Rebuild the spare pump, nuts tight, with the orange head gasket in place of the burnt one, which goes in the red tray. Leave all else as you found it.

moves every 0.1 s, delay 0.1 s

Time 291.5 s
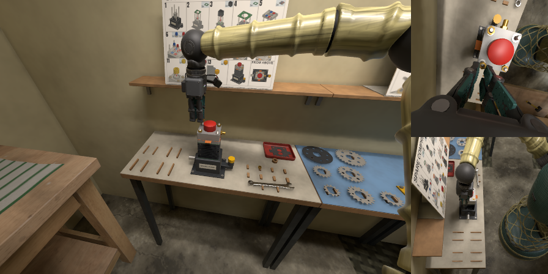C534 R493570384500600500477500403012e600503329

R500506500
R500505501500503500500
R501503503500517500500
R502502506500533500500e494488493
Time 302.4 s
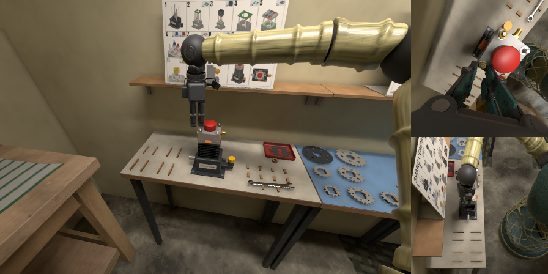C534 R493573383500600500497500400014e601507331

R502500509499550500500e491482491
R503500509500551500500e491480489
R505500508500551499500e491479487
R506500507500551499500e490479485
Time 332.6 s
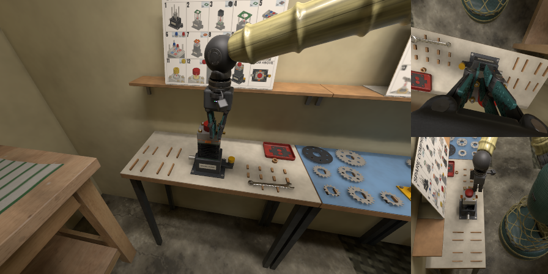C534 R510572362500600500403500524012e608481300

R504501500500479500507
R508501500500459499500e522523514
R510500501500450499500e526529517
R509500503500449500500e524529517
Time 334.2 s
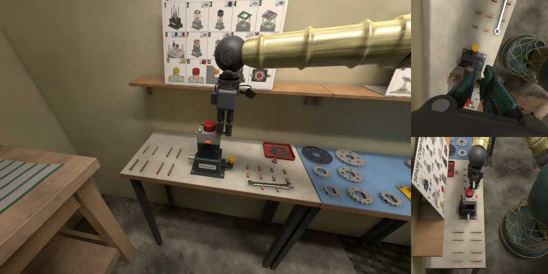C534 R517573365500600500462500408012e625503313

R493499493499552501500e487474485
R491499495500552501500e485473485
R490499497500551501500e482473485
R490499499500551501500e479473484
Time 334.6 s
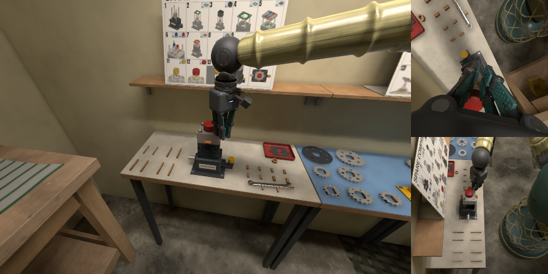C534 R514573362500600500408500461012e618492307

R490499501500551501500e476472484
R490499502500548500500e475474485
R494499503501531500500e484483490
R499500502501508500510
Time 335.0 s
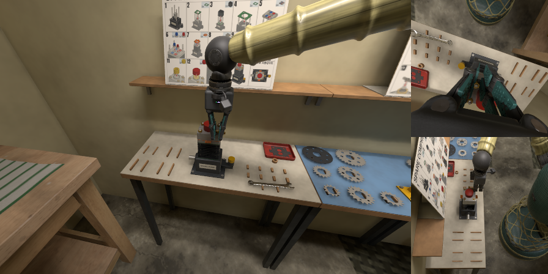C534 R511573362500600499403500523012e609482301

R504499502501480500507
R508500501501459500500e523522512
R509500501501451500500e527529515
R510500503501450500500e524529515
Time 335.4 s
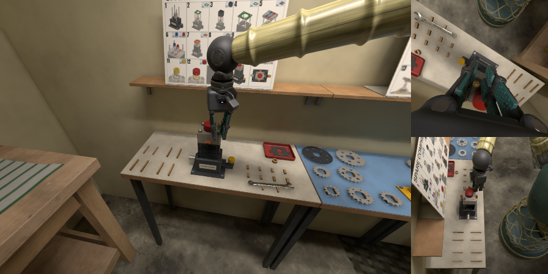C534 R513573362500600500403500474019e616490305

R508500504500450500500e520528515
R507500506500449499500e517527515
R506501508500449499500e513526516
R505500508500449500500e511525515
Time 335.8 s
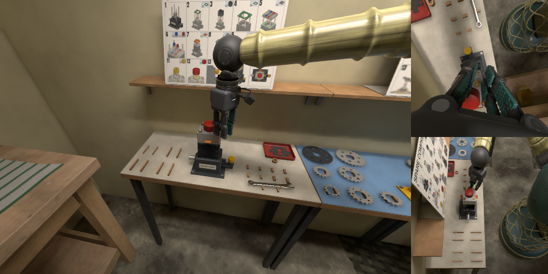C534 R516572365500600500448500415019e624501312

R502500508500449500500e508523515
R501500508501453500500e505521514
R500501506501471500500e503513509
R500501501500493500481
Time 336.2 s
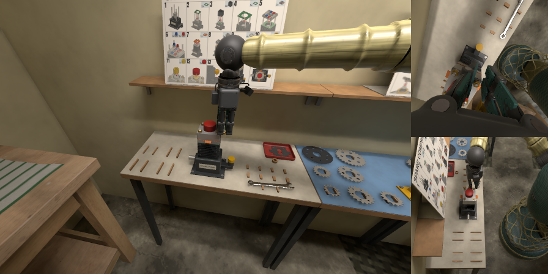C534 R517573368500600500509500400019e627510317

R499499495500520500500
R498499492500541500500e495481487
R496499491500550500500e492478486
R494499492499552500500e490476486
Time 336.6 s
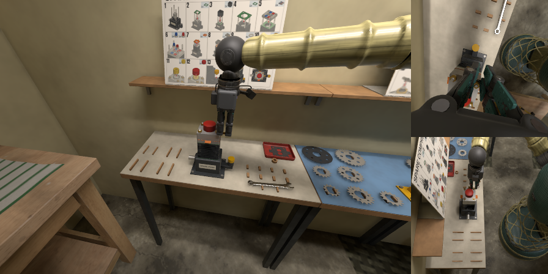C534 R517573365500600500462500408013e625503313

R493499493499552501500e487474485
R491499495500551501500e485474485
R490499497500552501500e482473485
R490499498500552501500e479472484
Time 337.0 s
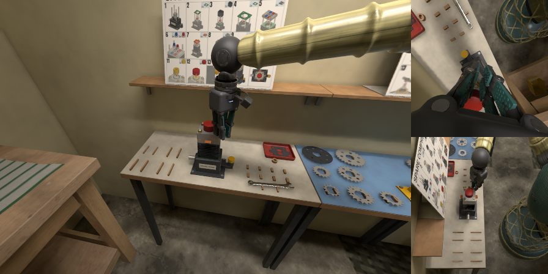C534 R514573362500600500408500460012e618492307

R489499500500552500500e476472484
R490499502500549500500e475474485
R494499503501531501500
R499500502501508501510
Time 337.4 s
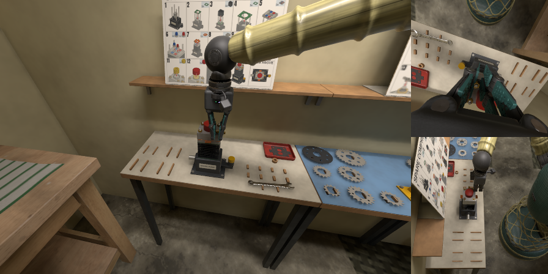C534 R511573362500600499403500523012e610482301

R504499502501481500507
R508499502501460500500e522522512
R509500501501451500500e527529516
R510501502501449500500e524529516
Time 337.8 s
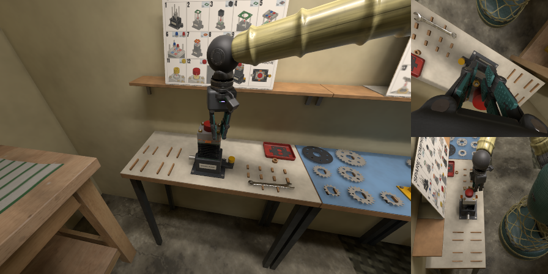C534 R513572362500600500403500475019e617490305

R508500504500449500500e520527515
R507500506500449499500e516527515
R506501508501450499500e513526515
R505501508501450500500e511525515
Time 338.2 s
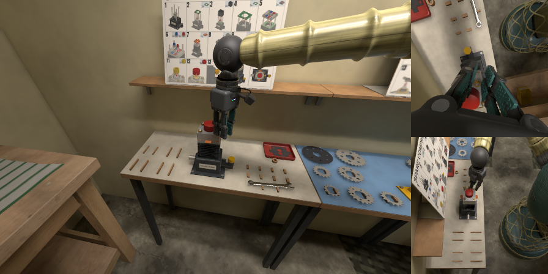C534 R516572365500600500448500415019e624502312

R503500508500449500500e508523515
R501500508500453499500e505521514
R500500506500470499500
R500500502500493500481
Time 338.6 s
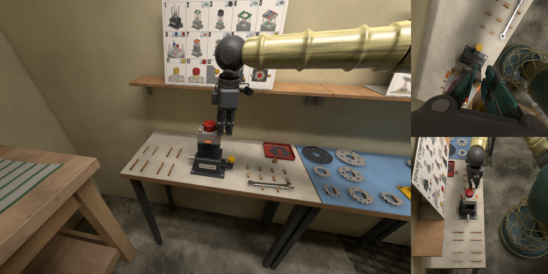C534 R517573368500600500509500400019e626510317

R499499495500520500500
R498500491500540500500e496482488
R496500491500550500500e494478486
R494500492500552501500e491476486
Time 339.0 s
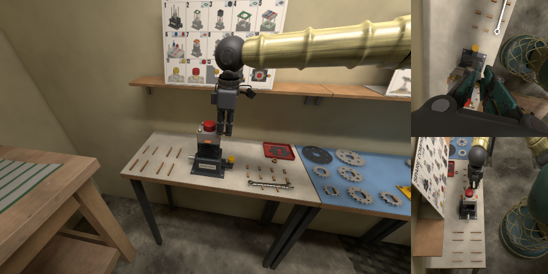C534 R517573365500600500462500408013e625504313

R492500493500552501500e488475485
R491500495499551501500e484474486
R490500497499551501500e481473486
R490500499500552500500e479473485
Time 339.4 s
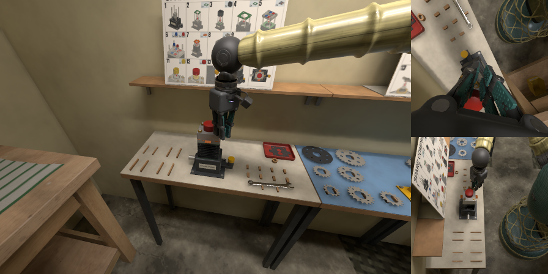C534 R514573362500600500408500460012e618493307

R489500501500552500500e476473485
R490500502500548501500e476474485
R494500503501531501500e484483490
R498500503501512500500
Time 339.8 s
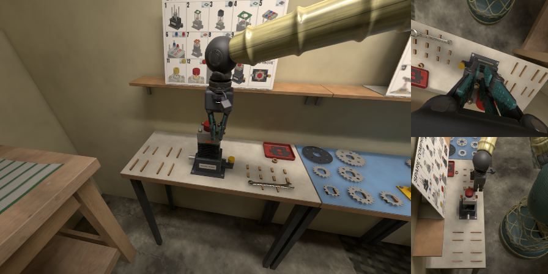C534 R511573362500600500403500523012e610483302

hold
hold
R500500502
R501500501501497500510
R504500501501479500507
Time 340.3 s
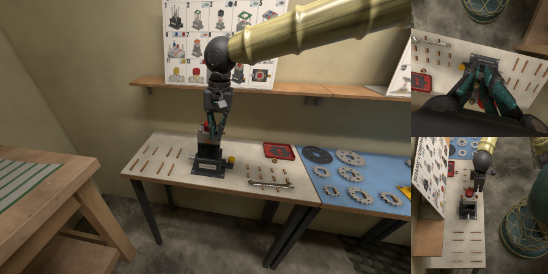C534 R510573362500600500403500524012e610483301

R508500501501459500500e522523513
R510500501501451500500e526529516
R510500503500450500500e523529516
R508500504500449499500e519528516
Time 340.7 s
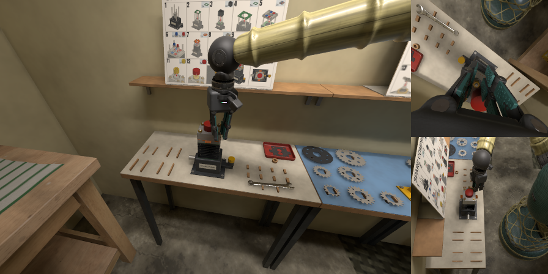C534 R514573362500600500406500465019e619493307

R507500506501449499500e516527515
R506500508501449500500e513526515
R505500508500450500500e510524515
R502501508500449499500e507523515
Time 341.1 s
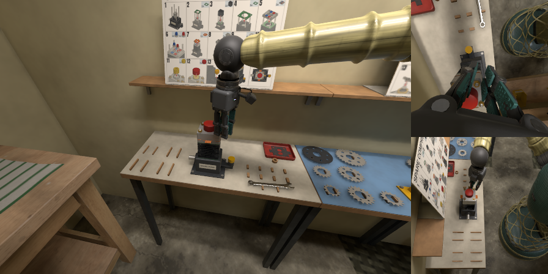C534 R517572365499600500457500410019e625505314

R501500509501452499500e505521514
R500500506500471500500
R500500501500494500481
R499500495500520500500
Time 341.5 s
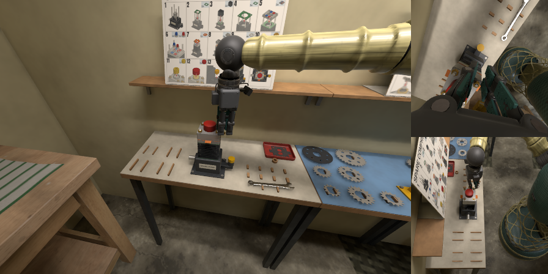C534 R517573368500600500509500400019e627510317

R498500491500540500500e496482488
R497499490500549500500e494479486
R495500491500551500500e491477486
R494500492499551500500e488475486
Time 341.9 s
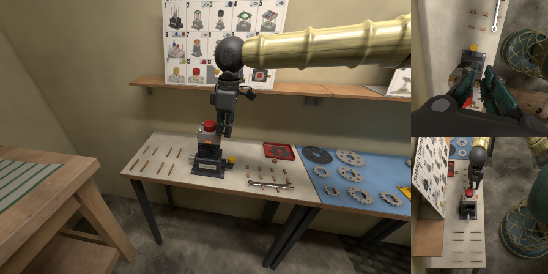C534 R516573365500600501452500412014e624501312

R492500494499551501500e485474485
R491500495499551501500e483474485
R491500497499550501500e480474486
R490500499499550500500e477473486
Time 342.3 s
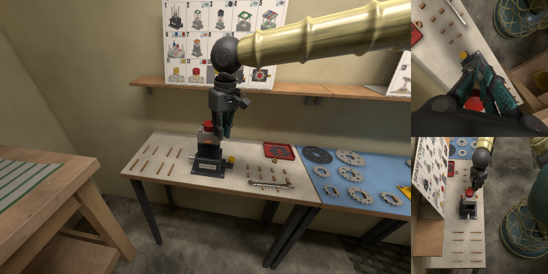C534 R513573362500600500405500470014e616490305

R491500500500547500500e476475486
R494499501500530500500
R499499501500507500510
R504499500501480500507
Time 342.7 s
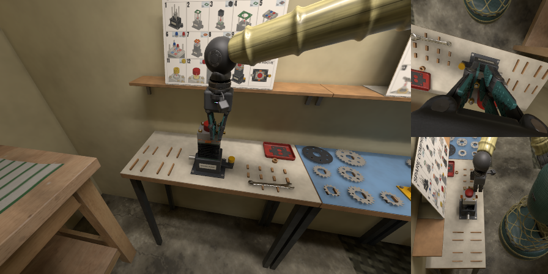C534 R510573362500600500403500524013e610483302

R508500499501459500500e523523513
R510500501500450500500e527530517
R510500504500450500500e523529516
R508500504500450500500e519528515
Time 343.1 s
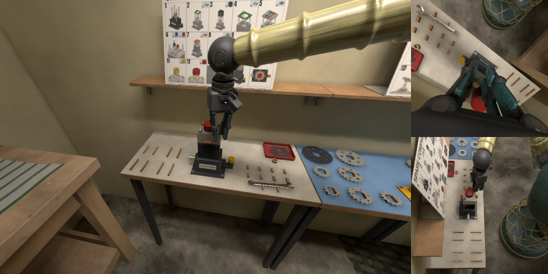C534 R514573362500600500406500465019e619494307

R506500505500449499500e516527515
R506500507501449499500e513526515
R505501509501450500500e511524514
R502500509500449500500e508523515
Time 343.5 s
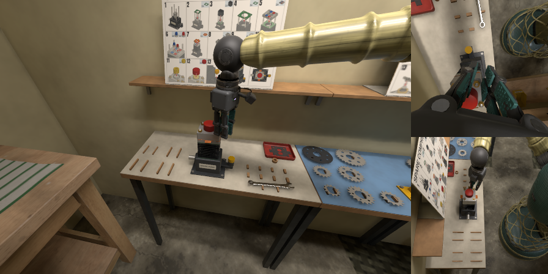C534 R517573365500600500456500410019e626505314

R501500508500452499500e505521514
R500500505500471499500
R499500501500494500481
R499500495500520500500
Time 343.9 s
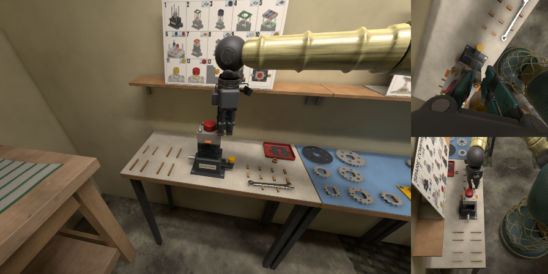C534 R517573368500600500509500400019e627510317

R498500492500540500500e497483488
R496500490500549500500e494479487
R495499491500551501500e491477486
R493500492500551501500e489475485
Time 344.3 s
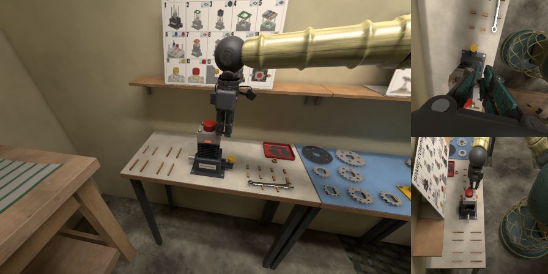C534 R516573365500600500453500412012e624502312

R492499494499551501500e485474486
R490499496499551501500e482473486
R490500498500551501500e480474486
R490500500500551501500e477473485
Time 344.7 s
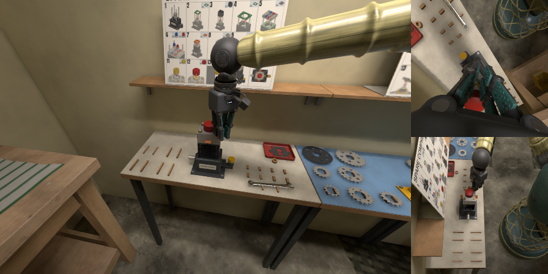C534 R513573362500600500405500470012e617490306

R490500501500547500500e476474486
R494500502500529500500
R499500502500507501510
R504500501500480501507
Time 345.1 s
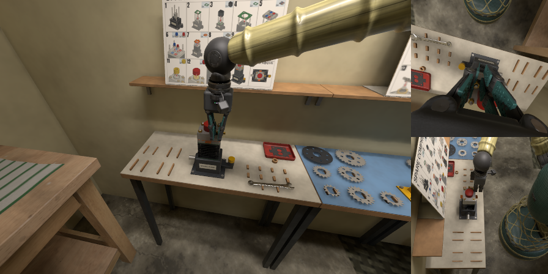C534 R510573362500600500403500524012e611484302

R508500501501459500500e521522512
R510500501501450500500e525528515
R510500502500449499500e522529515
R508500504500449499500e518528515
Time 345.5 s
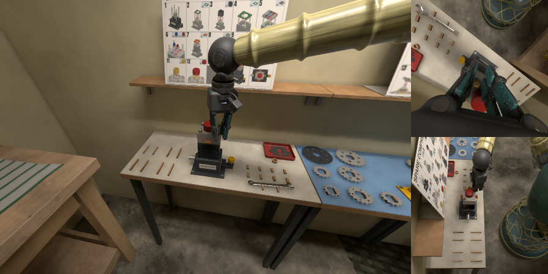C534 R514573362500600500406500465019e620494308

R507500506500450500500e516527515
R506500507501450500500e514525515
R505500508501449500500e510524515
R502500509500449499500e507524515
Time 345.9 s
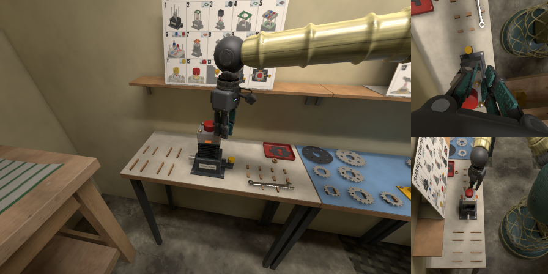C534 R517573365499600500456500410019e626506314

R501500509500453499500e504522514
R500500506501470500500
R499500501500493500481
R499500495500520500500
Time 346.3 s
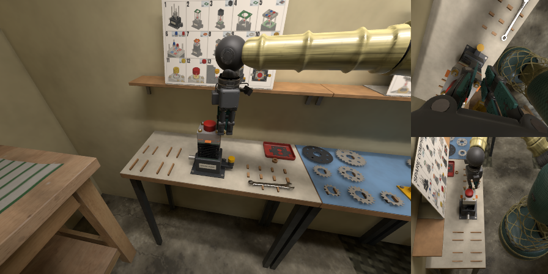C534 R517573368500600500510500400019e627511317

R498500492500541500500e496481488
R497499490500550500500e494479487
R495499491499551500500e491477487
R493499493499551501500e488475486
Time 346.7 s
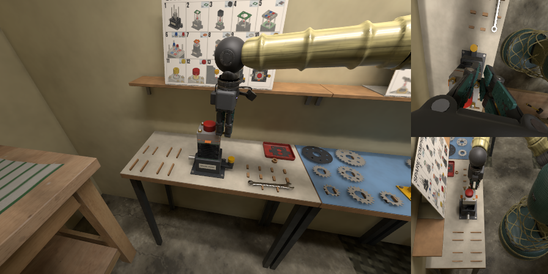C534 R517573365500600500452501412012e624502312

R492499494500550501500e486474485
R491499496500551501500e483474486
R490499498499551501500e480473486
R490499500500551501500e477473485
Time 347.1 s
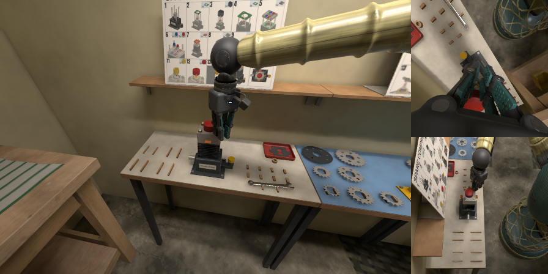C534 R513573362500600500405500470012e617491306

R490500501500547500500e477475485
R494499502500529500500e485484491
hold
R500499501501502501500
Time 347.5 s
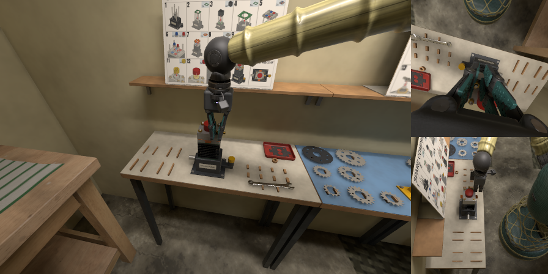C534 R510573362500600499403500524012e610484302

hold
hold
hold
R501499501500496500510
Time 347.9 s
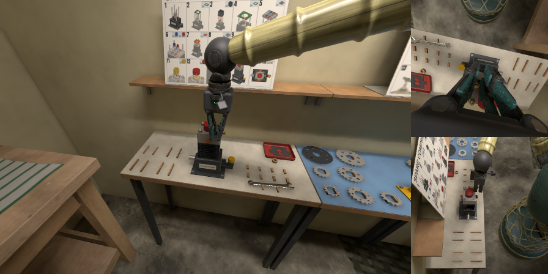C534 R510573362500600500403500525012e610484302

R504499500500478499507
R508500500501459499500e521522512
R510501501501450500500e526529515
R510501503500449500500e523529515
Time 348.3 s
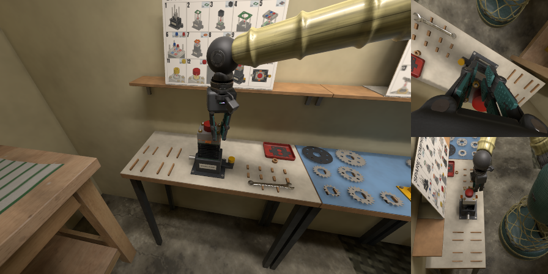C534 R513573362500600500403500474019e618492306

R508500505500450500500e518528515
R506499506500449499500e516527515
R506500507501449499500e513526515
R505501508501450500500e510524514
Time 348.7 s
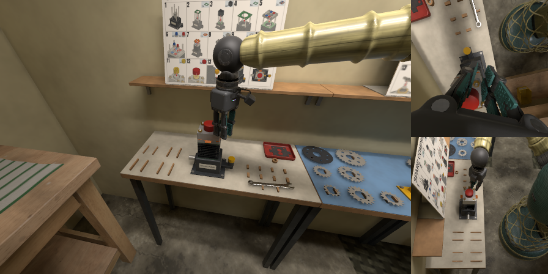C534 R516573364500600500448500415019e625503313

R503500509500449500500e508524515
R501500508500452499500e505521514
R500501505500471499500
R499500501500494500481
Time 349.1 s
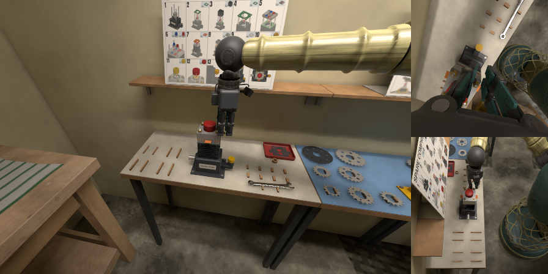C534 R517573367500600500509500400019e627511318

R499499496500520500500
R498500492500540500500e497482488
R496499490500549500500e494479487
R494499491500551501500e492477486
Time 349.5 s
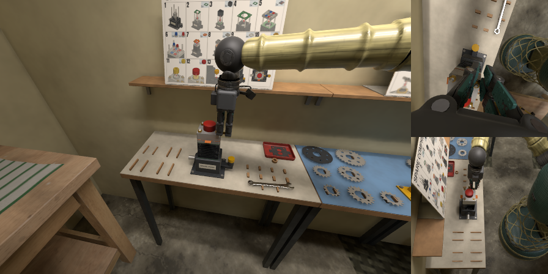C534 R517573365500600500461501408012e625505314

R493499492499551501500e489475485
R491499494499551501500e485474486
R490499496499551501500e483474486
R490499497500551501500e481473485
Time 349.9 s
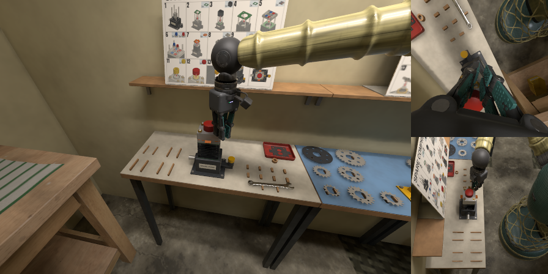C534 R514573362500600500408500461012e619494308

R489499499500551500500e478473485
R490499501500547500500e477475486
R494499502500529501500
R499499501501507501510
